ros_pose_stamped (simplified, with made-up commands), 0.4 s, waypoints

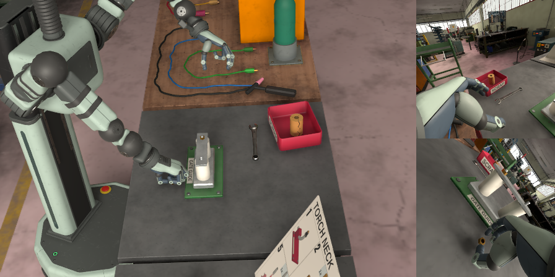R 523 -189 1, 0 0 -100, 89 46 0, 14, tips 14 21 91, 14 58 92, 5 37 62, -9 34 55. L 524 154 188, 22 -60 -77, -93 -36 1, 60, tips 13 -3 104, 20 -75 106, 5 -76 106, -9 -34 55. Base. Camera 1237 -1260 1247, -36 67 -65, 91 41 -8
right_pose: {position: {x: 0.5226, y: -0.1886, z: 0.0014}, orientation: {x: -0.520, y: -0.854, z: -0.001, w: 0.002}}
right_gripper: {position: 0.0136}
right_thumb: {thumb_x: 0.0143, thumb_y: 0.0210, thumb_z: 0.0908}
right_index: {index_x: 0.0142, index_y: 0.0579, index_z: 0.0916}
right_middle: {middle_x: 0.0053, middle_y: 0.0366, middle_z: 0.0622}
right_ring: {ring_x: -0.0086, ring_y: 0.0339, ring_z: 0.0553}
left_pose: {position: {x: 0.5243, y: 0.1540, z: 0.1885}, orientation: {x: 0.776, y: -0.532, z: 0.278, w: 0.195}}
left_gripper: {position: 0.0597}
left_thumb: {thumb_x: 0.0129, thumb_y: -0.0032, thumb_z: 0.1044}
left_index: {index_x: 0.0195, index_y: -0.0752, index_z: 0.1055}
left_middle: {middle_x: 0.0052, middle_y: -0.0758, middle_z: 0.1057}
left_ring: {ring_x: -0.0087, ring_y: -0.0341, ring_z: 0.0551}
base: {forward: 0.0000, left: 0.0000, turn_left: 0.000}

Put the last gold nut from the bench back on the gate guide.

right_pose: {position: {x: 0.5224, y: -0.1885, z: -0.0037}, orientation: {x: -0.520, y: -0.854, z: -0.001, w: 0.002}}
right_gripper: {position: 0.0139}
right_thumb: {thumb_x: 0.0143, thumb_y: 0.0209, thumb_z: 0.0908}
right_index: {index_x: 0.0142, index_y: 0.0578, index_z: 0.0917}
right_middle: {middle_x: 0.0051, middle_y: 0.0362, middle_z: 0.0620}
right_ring: {ring_x: -0.0086, ring_y: 0.0334, ring_z: 0.0549}
left_pose: {position: {x: 0.5246, y: 0.1537, z: 0.1883}, orientation: {x: 0.775, y: -0.532, z: 0.278, w: 0.195}}
left_gripper: {position: 0.0599}
left_thumb: {thumb_x: 0.0129, thumb_y: -0.0033, thumb_z: 0.1045}
left_index: {index_x: 0.0195, index_y: -0.0751, index_z: 0.1055}
left_middle: {middle_x: 0.0051, middle_y: -0.0760, middle_z: 0.1057}
left_ring: {ring_x: -0.0087, ring_y: -0.0339, ring_z: 0.0548}
base: {forward: 0.0000, left: 0.0001, turn_left: 0.001}
